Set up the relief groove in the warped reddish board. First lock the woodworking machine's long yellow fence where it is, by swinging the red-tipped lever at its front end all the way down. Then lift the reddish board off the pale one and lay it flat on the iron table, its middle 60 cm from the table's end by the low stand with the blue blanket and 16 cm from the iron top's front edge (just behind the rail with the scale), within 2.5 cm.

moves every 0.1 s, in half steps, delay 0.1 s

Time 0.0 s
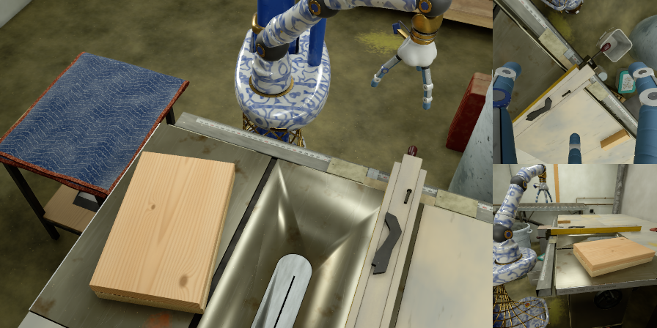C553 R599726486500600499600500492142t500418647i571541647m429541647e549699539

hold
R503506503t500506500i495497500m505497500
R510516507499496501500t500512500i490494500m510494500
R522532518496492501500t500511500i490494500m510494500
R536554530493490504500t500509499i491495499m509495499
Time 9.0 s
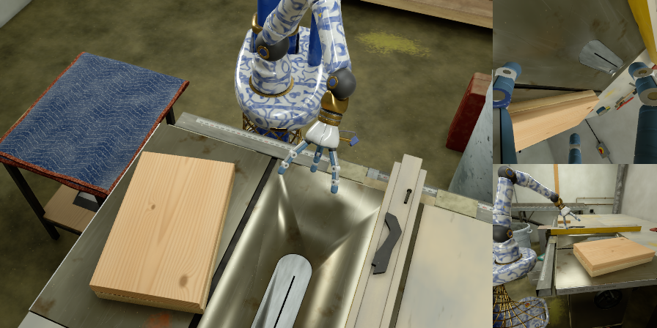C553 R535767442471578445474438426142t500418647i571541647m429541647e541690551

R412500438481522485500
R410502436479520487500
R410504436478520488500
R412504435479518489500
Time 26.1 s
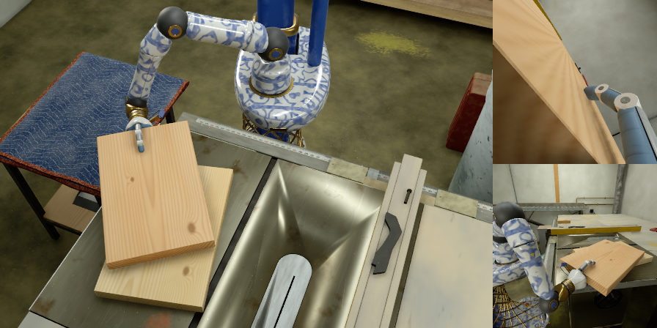C553 R416796486525491404416449483059t500447646i517512646m463511645e440733561

hold
R500490500499502499500
R500486500496502501500
R499480496491504508500
R497474494485504514500
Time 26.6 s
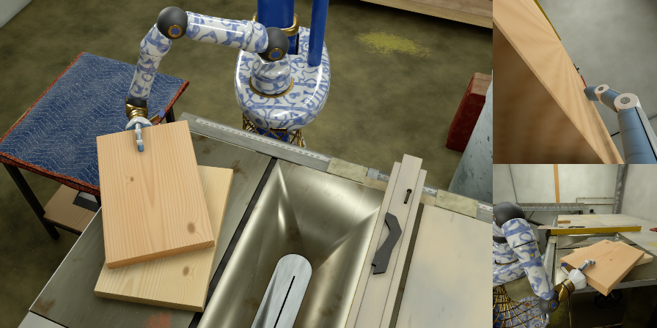C553 R415795486524489404417446485059t500448646i516512646m462509645e440733561

R497468494481504512500
R499466496480504511500
R499460496477504508500
R499452493476504503500
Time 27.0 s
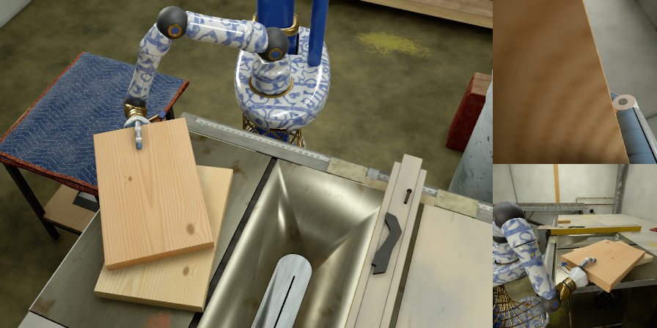C553 R415790485524483405423436492058t500449646i512511645m457502644e440733561

R500440492472504499500
R503434492468504497500
R504438493458502493500
R504454493459500492500
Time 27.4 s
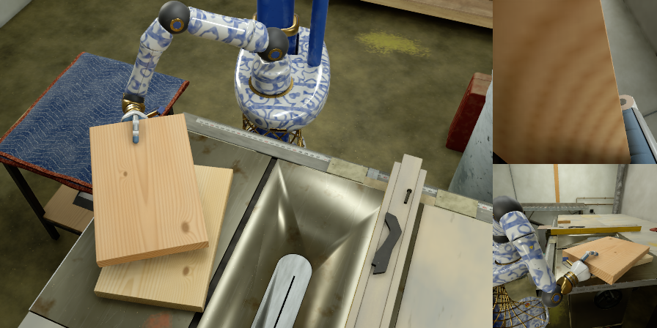C553 R414780483523478405426433498059t500447646i511510644m455499643e442728562

R504470496
hold
R504486499475500493500
hold
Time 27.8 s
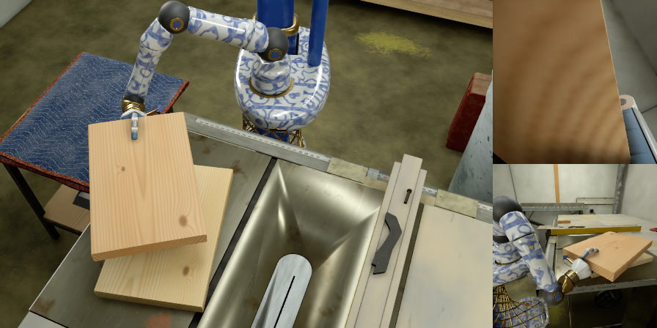C553 R414778483522473406426433502059t500447646i511510644m455499643e442729562

hold
hold
hold
Re491528478
R509484497e494526467
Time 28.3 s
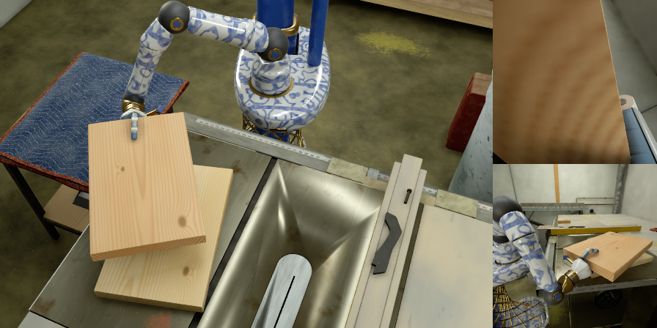C553 R414778483522473406426433502059t500447646i511510644m455499643e442729562

R517484489e492524483
R529484478475500493500
R549480465476502492500
R570478449476504492500
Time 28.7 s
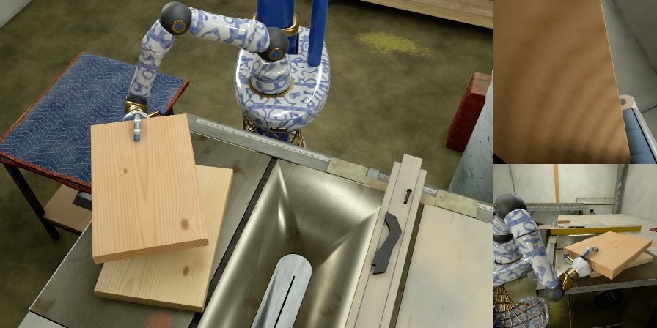C553 R417777480521473406426433503059t500447646i511510644m455499643e444727558

R587478435476504492500
R593478432478504494500
R593478432478506494500
R594478434478506494500
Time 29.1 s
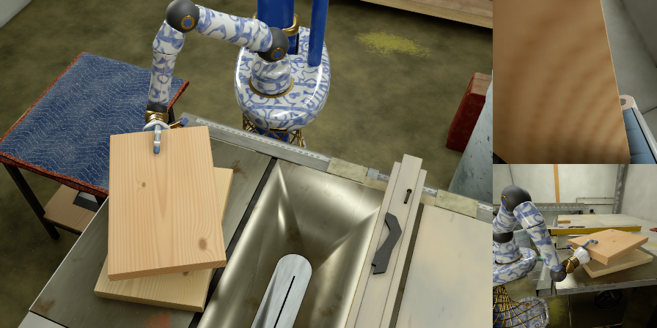C553 R434776467516475405426433505059t500447646i511510644m455499643e450720552

R596478438478506494500
R600478443476506495500
R602478448476508495500
R606478453476508495500
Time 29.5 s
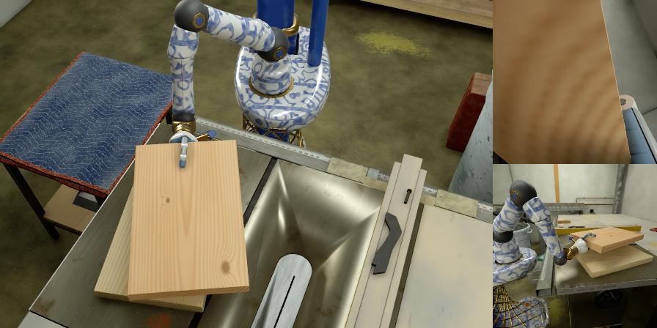C553 R454775454509477403426433509059t500447646i511510644m455499643e457715545

R608478460475508496500
R610478466475508496500
R613478471473510498500
R613478477473510498500
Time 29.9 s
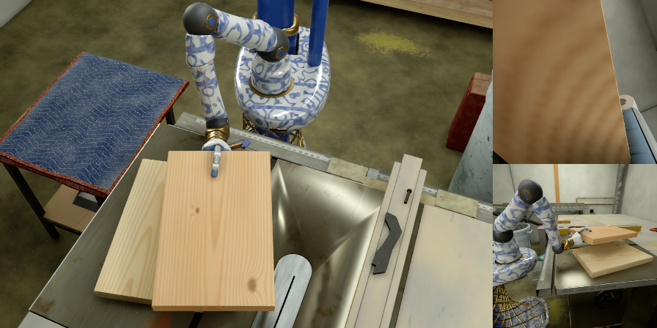C553 R476775446501478402427433514059t500447646i511510644m455499643e464713537

R614478484473512498500
R614478487473512498500
R614478487472512499500
R614476487470510500500
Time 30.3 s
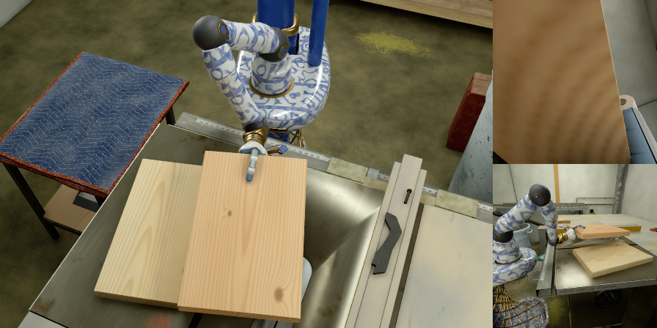C553 R500775443491480403429433521059t500447646i511510644m455499643e471716526

R614476490470512500500
R609476491470512500500
R593480498472510499500
R579484506473508500500e612520444
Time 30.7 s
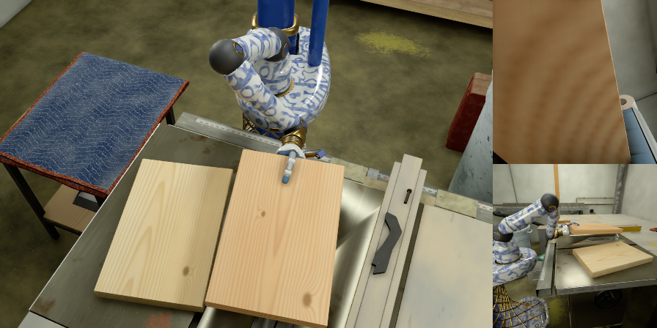C553 R524775442482479404431432527059t500447646i511510644m455499643e482725512

R572488512473508503500e691468467
R580482524472510505500e736454495
R588478541470512503500e723476516
R581480561470512503500e696502531
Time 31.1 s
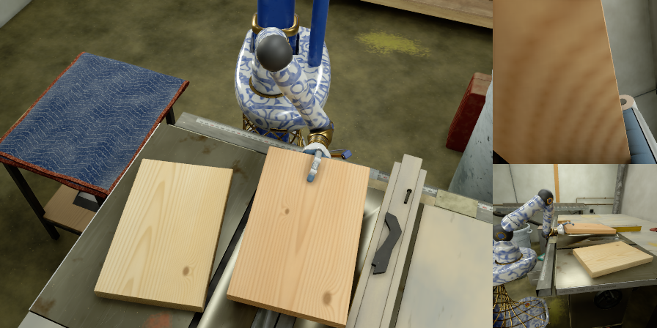C553 R541777446476480405433432531059t500447646i511510644m455499643e515718508

R570486575470512503500e671516540
R554490584470512503500e648522548
R541492593472510505500e633528554
R529494599472508505500e620532558
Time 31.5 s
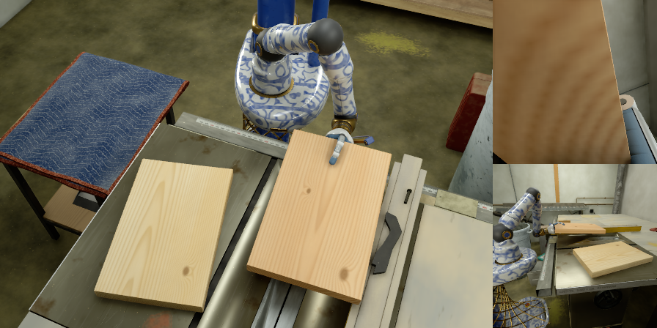C553 R556779463470479407435433536059t500447646i511510644m455499643e549714520

R523494601472508505500e608536560
R520496604473508506500e601542564
R518498601473508506500e597544571
R515502590473508506500e589548572
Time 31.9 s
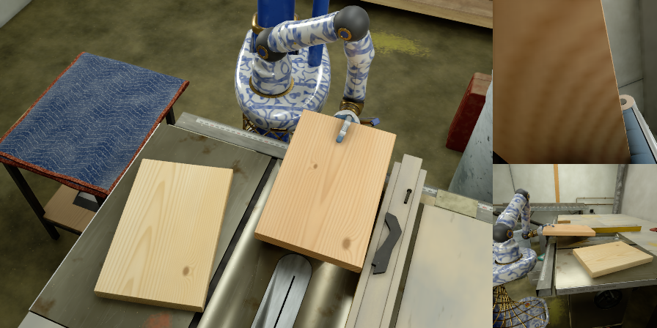C553 R563782485467479408436433538059t500447646i511510644m455499643e568716535

R510506573473508506500e581556569
R504516545e570564555
R498524524474504505500e562572538
R493530507474504505500e557576526
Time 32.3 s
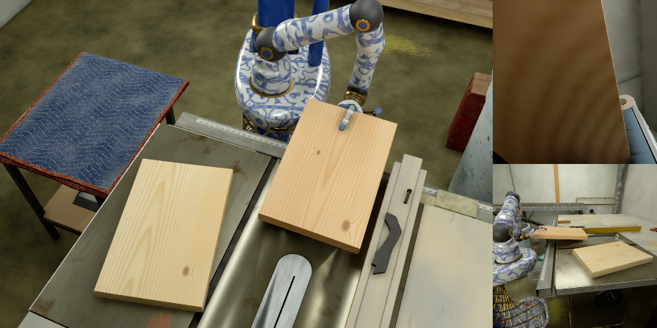C553 R567789500465480409436434539059t500447646i511510644m455499643e581720551

R493532498474504505500e554580526
R493534496e553582530
R494532497476502506500e547582530
R494528497477500505500e543576534
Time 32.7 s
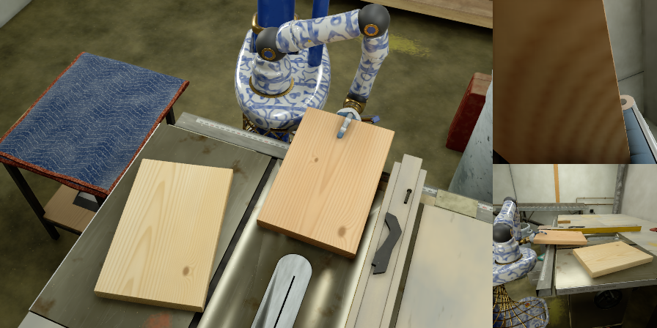C553 R567799500463480409436435541059t500448646i510510644m455499643e589729557

R496524498483500502500e533564532
R499518499489500494500e521538535
R499512499493498484500e510514526
R499508501496496479500e501496507
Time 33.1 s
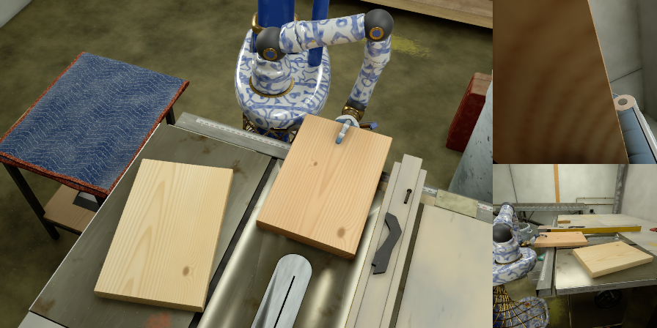C553 R567805500463477410434439543058t500449646i512511645m457502644e594739563

R499510501499496476500e497486500
R501506501501496477500
R501506501501496483500t500527494m526500494
R500504500500496489500t500525494m522499494
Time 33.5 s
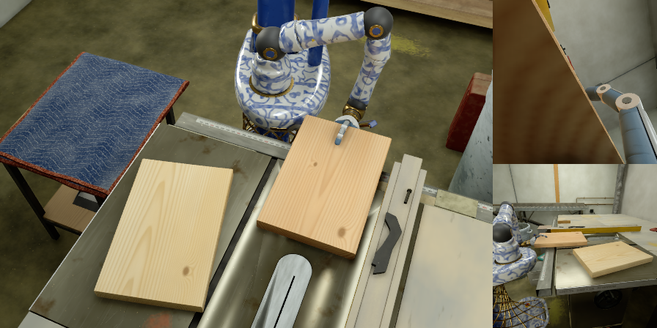C553 R567807500461484409426447541054t500453646i518514646m465507645e594737564

hold
R500500500497496494500m517499495
hold
hold
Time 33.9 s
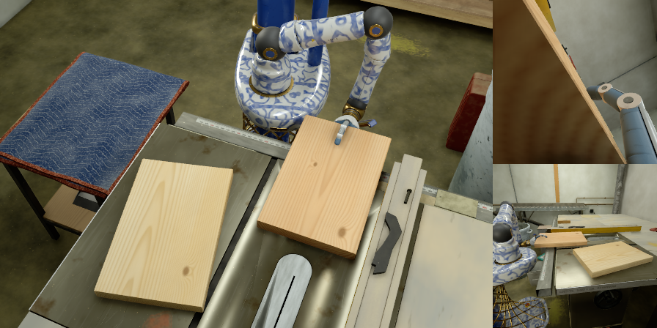C553 R567808500461485409424449541052t500454646i519514646m468506644e594737564

R500500500500496494500t500518496i471481482m512497497
R500508500509496495500t500507499i488492495m505500499
R500510500510498493500t500499500i500500501m500501500
R501508499507498493500t500496500i500499500m497502500
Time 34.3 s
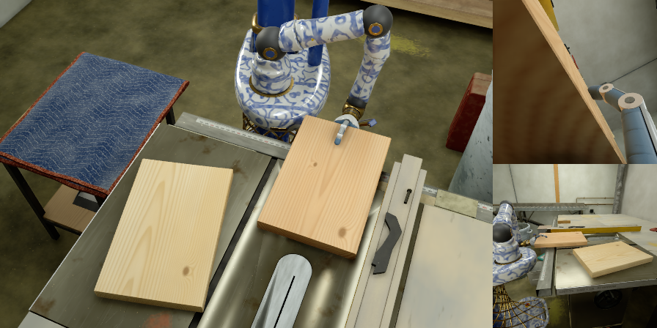C553 R567808500462488408424448538051t500457646i521517647m470505644e594736564

R500508497506498495500t500494500i499498499m495502500
R499506499506500495500t500496500i498498498m496502500
R499506499504500496500t500495500i500498498m494504501
R497506497506500497500t500494500i508501498m493511502
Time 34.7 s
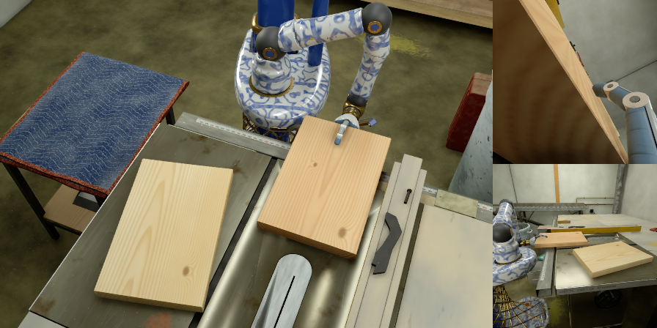C553 R567810500462493408421449536062t500451646i527520648m465508644e592733564

R497506497506500497500t500497500i514503498m494512502
R499504499506500497500t500500501i516504498m495511501
R499504499506500497500t500503501i514504499m495508501
R499504499506500497500i505501500m498506501
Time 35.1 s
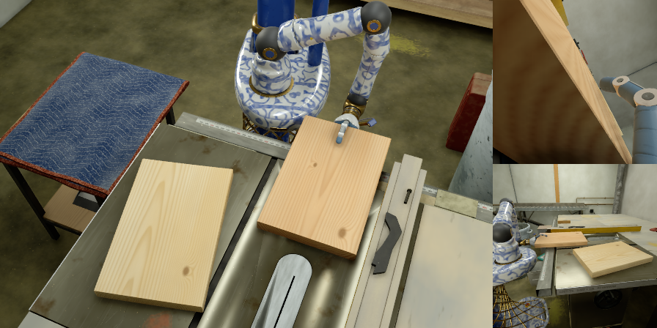C553 R567811500462498407420450534079t500448647i541523646m460520646e592732563

Rt500501500i499500501m502501501
Rt500505499i489495500m509495499
R501502507
R506500521t500506499i490495499m508494498
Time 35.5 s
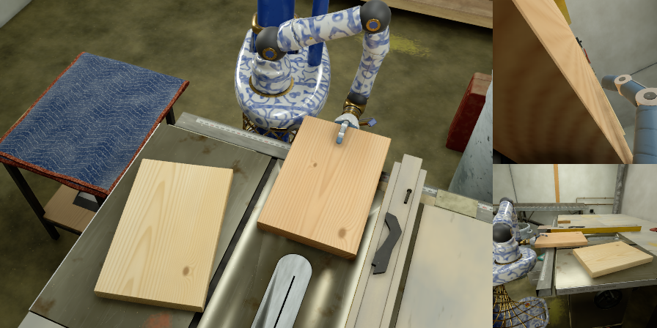C553 R567811500462500407420450533073t500453647i539522646m464521646e591730563

R516500540t500500501i503503501m494503500
R524500557i506504501
R527500567t500498500i507505501m492505501
R529498572i503502501
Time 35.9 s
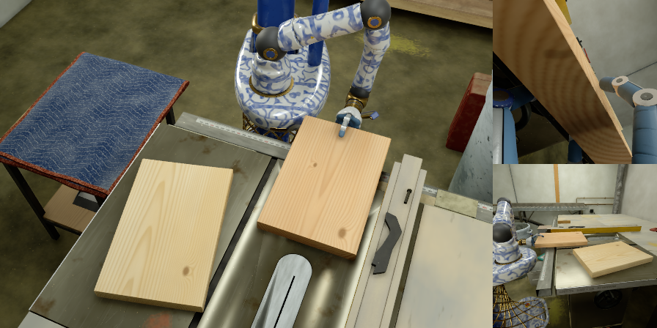C553 R571811510462500407420450532074t500454647i539523647m462522646e592730567

R529498572i501500500
R529494569i499499500
R524478546
R520460522
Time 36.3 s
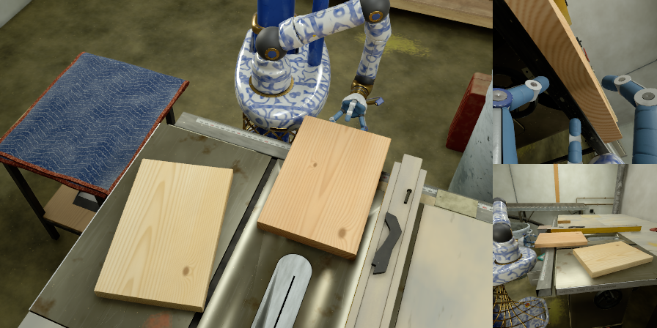C553 R577810525463500407420450532077t500454646i541524647m460523646e592730575

R514460506
R508472500
R503486497
hold
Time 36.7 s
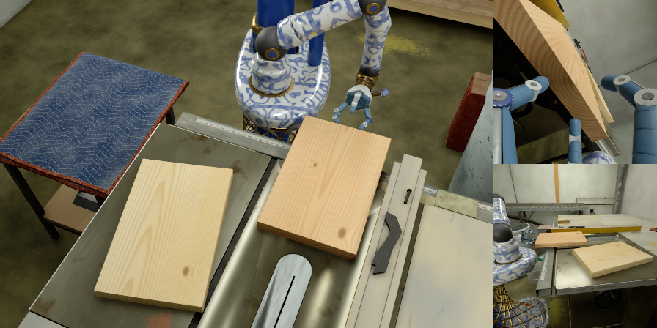C553 R580803526462501407420450532077t500454646i541523647m460523646e589724577

hold
R500500500
hold
R497500491
R491500481
R488500473
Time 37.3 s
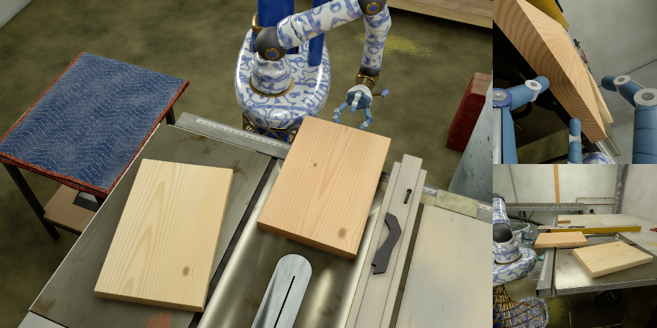C553 R580803526462500407420450533077t500454646i541523647m460523646e589724576

R487500468
R486500464
R482498457
R479498446t500499501
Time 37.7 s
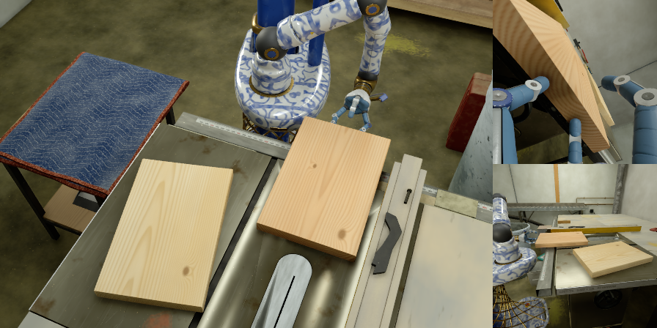C553 R577803520462500407420450532077t500454646i541523647m460523646e588723573

R478500438
R478500438
R478500438m499500501
R478498438
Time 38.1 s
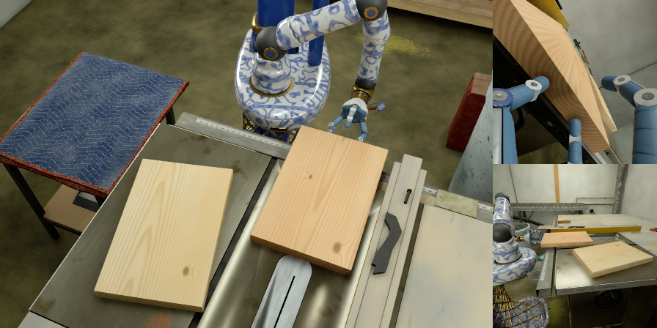C553 R574803509462500407420450533077t500454647i541523647m460523646e587723567

R479498440
R481500447
R482500457m499500501
R486500467
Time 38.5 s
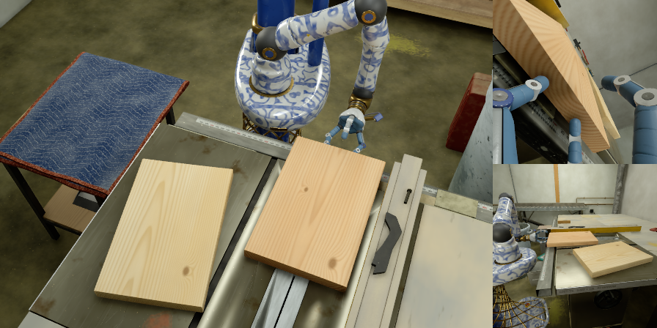C553 R570803497462500408420450533077t500454647i541523647m460523646e586723561

R488500473
hold
hold
hold
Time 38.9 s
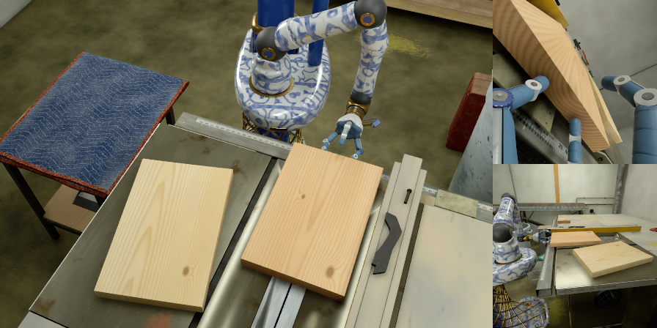C553 R567803492462500408420450533077t500453647i541523647m460523647e586723558

R504496510
R510492526t500497500i502501500m496501501
R521482549t500494500i505503500m495503500
R527468567
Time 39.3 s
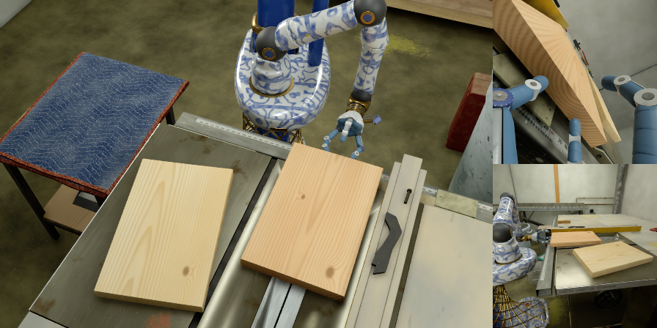C553 R569802496462500407420450533080t500452647i541524647m458524648e586722560

R530446573
R527426570m499501499
R525420562
R522426553
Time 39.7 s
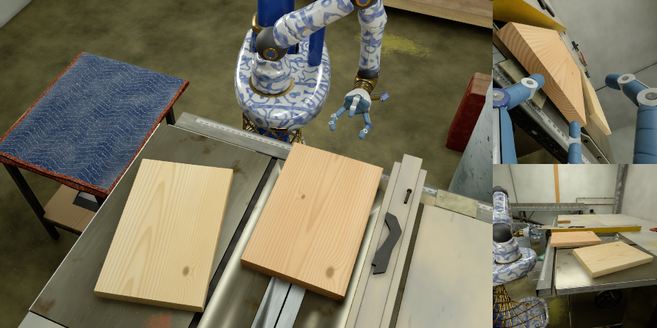C553 R575789511463501407420450532089t500448647i545526647m455526647e580712569

R517446539
R509466524
R504484510
hold
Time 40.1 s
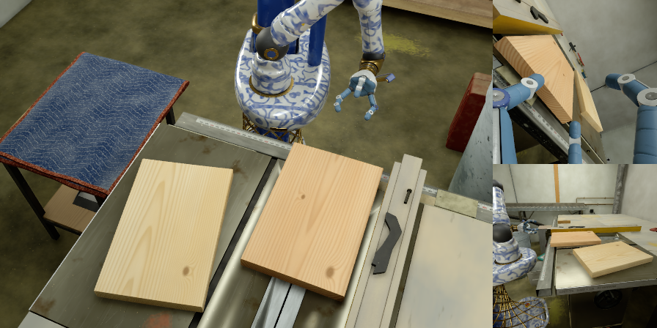C553 R578779519462501407420450532089t500447647i546526647m455526646e573704574

R500500500
R500500500
hold
hold
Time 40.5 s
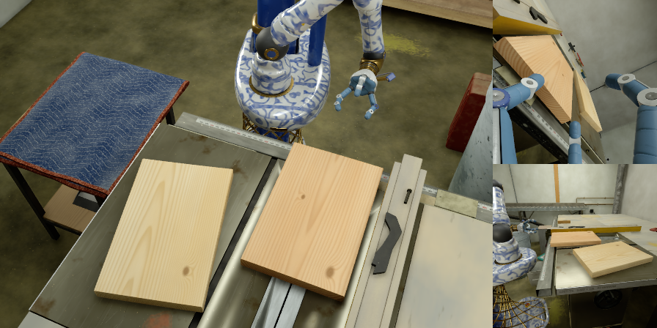C553 R578779519462500407420450533089t500447647i546526647m455526646e573704574

hold
hold
hold
hold
